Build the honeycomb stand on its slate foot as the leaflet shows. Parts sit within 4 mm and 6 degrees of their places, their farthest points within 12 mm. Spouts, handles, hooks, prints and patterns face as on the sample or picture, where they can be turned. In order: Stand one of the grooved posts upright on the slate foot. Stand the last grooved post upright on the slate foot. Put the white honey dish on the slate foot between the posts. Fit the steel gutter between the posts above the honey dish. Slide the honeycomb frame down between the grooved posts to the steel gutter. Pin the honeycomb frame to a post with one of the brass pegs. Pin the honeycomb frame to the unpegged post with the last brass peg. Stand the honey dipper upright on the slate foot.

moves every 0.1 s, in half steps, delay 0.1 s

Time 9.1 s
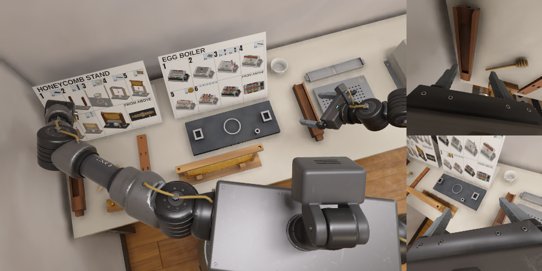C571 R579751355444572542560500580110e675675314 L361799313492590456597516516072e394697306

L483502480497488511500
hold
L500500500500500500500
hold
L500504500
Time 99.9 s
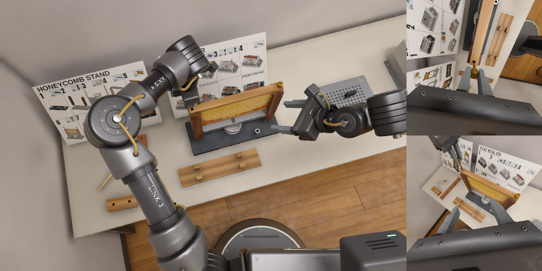C571 R543706330439572534550500587070e645655317 L480731354500600500526500403016e448645303

L497510499
hold
hold
hold
hold
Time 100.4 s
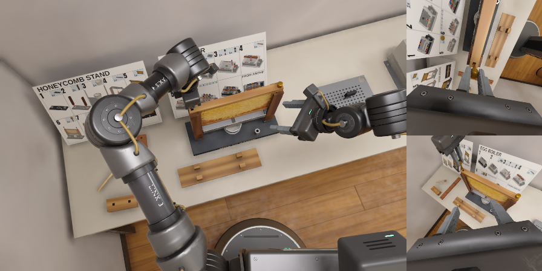C571 R543706330439572534550500587070e645655317 L480733354500600500527500404016e448646303

L497502499
L497506499501500502500
L499510498
L502510499
L502510499
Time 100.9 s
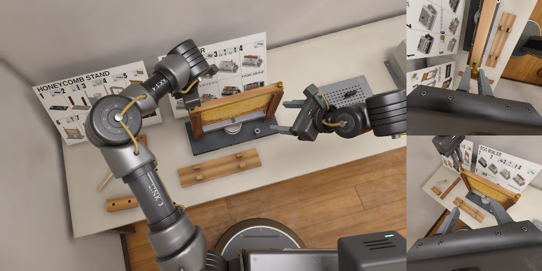C571 R543706330439572534550500587070e645655317 L479734354500600501527501404016e448646304

L500510500
L500512500
L499512498
L499510498
L499510498
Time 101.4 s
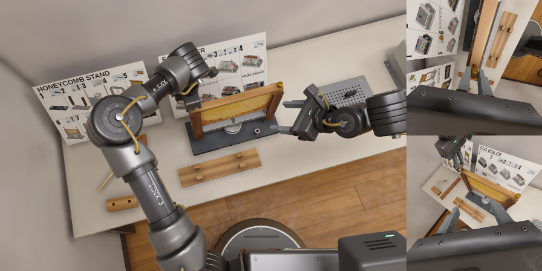C571 R543706330439572534550500587070e645655317 L479737354500600501527501404016e447648304

L499512498
L499512498
L499512498
L500512500
L500512500
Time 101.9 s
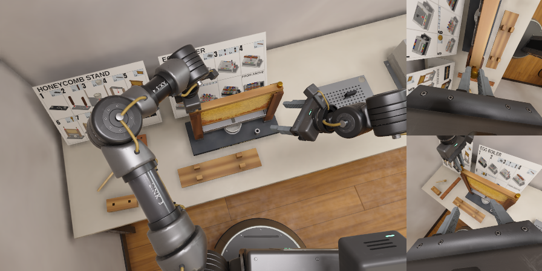C571 R543706330439572534550500587070e645655317 L479740353500600501527501404016e447650305

L500514500
L500516500
L500518500
L500518500
L500518500
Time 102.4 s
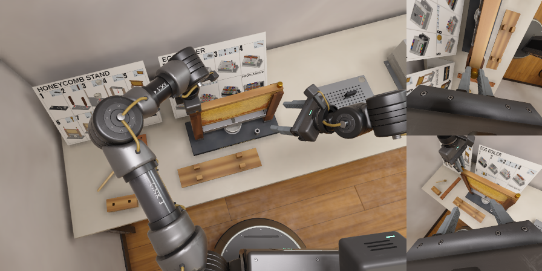C571 R543706330439572534550500587070e645656317 L479743353500600501527501404016e447652305

L500518500
L500518500
L500518500
L499500503
L498500501
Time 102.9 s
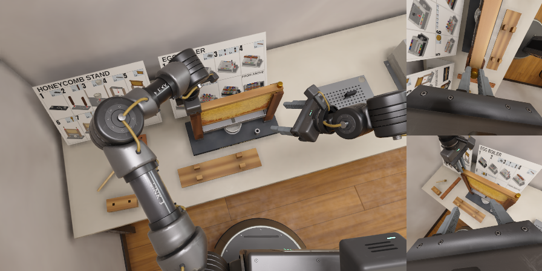C571 R543706330439572535550500587070e645656317 L479744353500600501527501404016e447653306

hold
hold
hold
hold
L500502500500500500512
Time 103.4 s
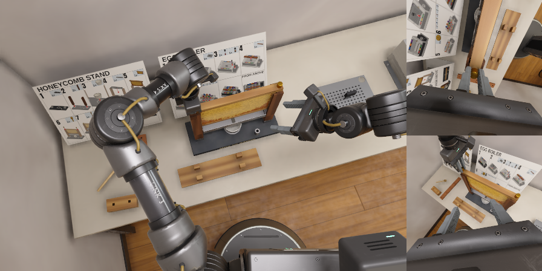C571 R543706330439572534550500587070e645655317 L479744354500600501527501404016e447653306

hold
hold
hold
L502498499501500502512
R509510504 L502482499
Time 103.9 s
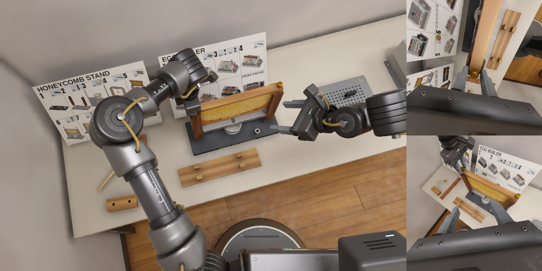C571 R543706330439572534550500587070e645655317 L479744354499600501527501404040e447653306

R521524511500498500500 L499460498
R538542519500490500500 L473460486
R552558527500482500500 L435480470498496501500
R564572531500476500500 L403510456498490504500
R569582535500470500500 L387538450497484507504e431518453
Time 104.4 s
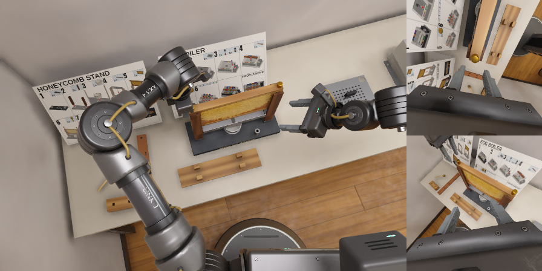C571 R553718336436572528540500592070e659670315 L468739348498600500530501405040e438650299

R571586536500466500500 L384556449496478509500e436528457
R572586538500464500500 L389562449496476509500e443534460
R575586538500464500500 L390568448495476510500
R570580534501466502500 L394570450495476510500
R563570530503472501500 L392574451495474510500
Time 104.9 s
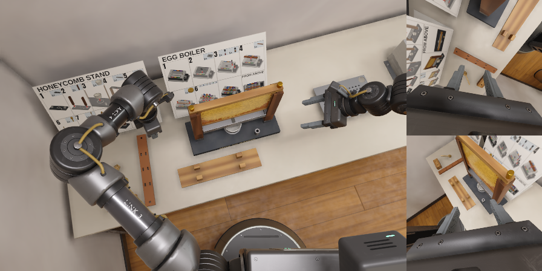C571 R572740345431572506510501600070e673686308 L439755335490599495548501413044e423659288

R553560526502480499500e509514492 L394576450494476509500e458560467
R541546522502488499500 L397578451494476509500e466558472
R529534517 L398582452494476509500e474560476
R517520508500498500500 L402584455494476509500e480562482
R509508504 L406588454494474509500e484572486
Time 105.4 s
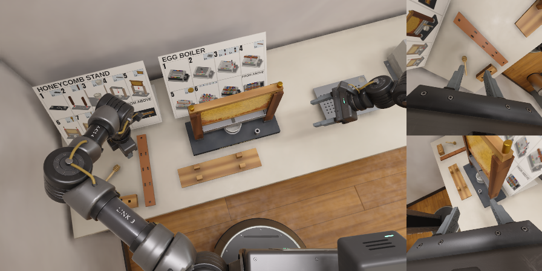C571 R582751350430572500499500600070e675690307 L412776323485598487566500425044e415675282

L411590458494476509500e495574496
L414594459494478509500e502582499
L427586465496484505500e507570503
R500500500 L440578471498490504500
L458560481499494503500
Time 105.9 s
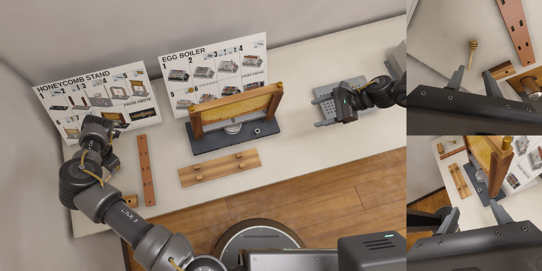C571 R582751350430572500499500600070e675690307 L391799313483596479578500438044e416693282

L471546487
L483528492
hold
hold
hold
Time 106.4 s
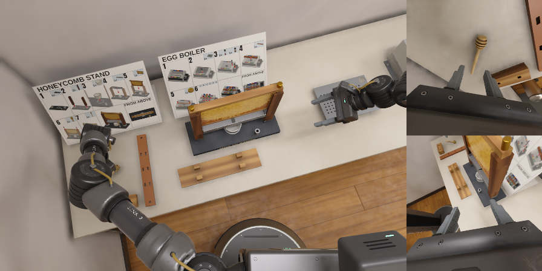C571 R582751350430572500499500600070e675690307 L387805311483596478579501439044e418699283

L503518501
L506538501
L506554501499500498500
L501556502
L500548500
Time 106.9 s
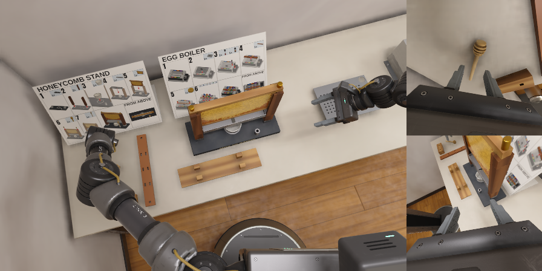C571 R582751350430572500499500600070e675690307 L388815312483596478579500439044e423707286

L502534499
L502516499
hold
hold
hold
L500500500500500500460
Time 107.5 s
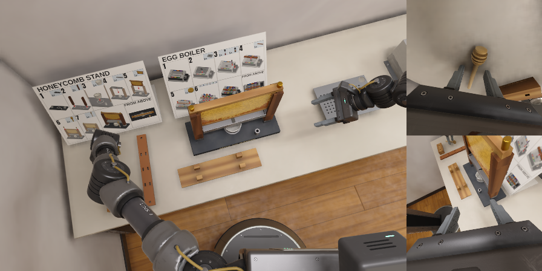C571 R582751350430572500499500600070e675690307 L388819311483596478579500439044e425712287

L500500500500500500460
L500500500500500500460
L500500500500500500461
hold
hold
L500496500
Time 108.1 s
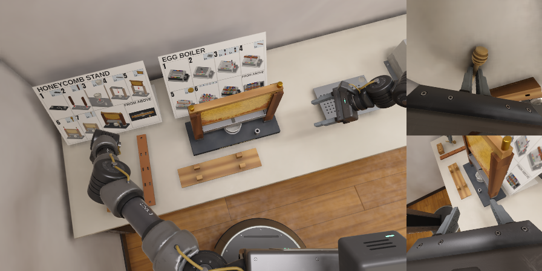C571 R582751350430572500499500600070e675690307 L388819311483596478579500439009e426712287

L500478500
L504456500
L522434494503498498500
L546422491505496497500
L573424488509492492500
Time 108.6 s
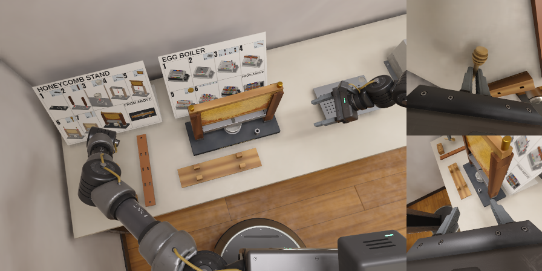C571 R582751350430572500499500600070e675690307 L391809311484597480580500439009e416699280

L597434490514488489500
L612444492521484485500
L622454496526480482500
L625464501530478479500
L626468507532476480500
